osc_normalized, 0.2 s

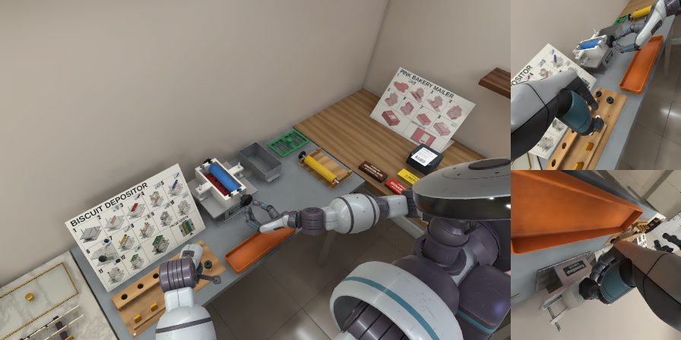R 624 0 965, 100 0 2, 1 86 -50, 15, tips 21 41 153, 34 75 154, 9 75 155. L 524 331 993, 0 0 -100, -79 61 0, 11, tips 21 -36 153, 23 -80 155, 9 -54 93. Base. Camera 27 564 2052, 50 -47 -73, -66 -75 4

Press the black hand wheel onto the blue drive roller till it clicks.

[-0.010, 0.000, 0.000, 0.000, 0.000, 0.000, 0.76, 0.000, 0.000, 0.000, 0.000, 0.000, 0.000, 0.000, 0.000, 0.000, 0.000, 0.000, 0.000, 0.000, 0.000, 0.000, 0.81, 0.000, 0.000, 0.000, 0.000, 0.000, 0.000, 0.000, 0.000, 0.000, -0.003, 0.000, 0.000]
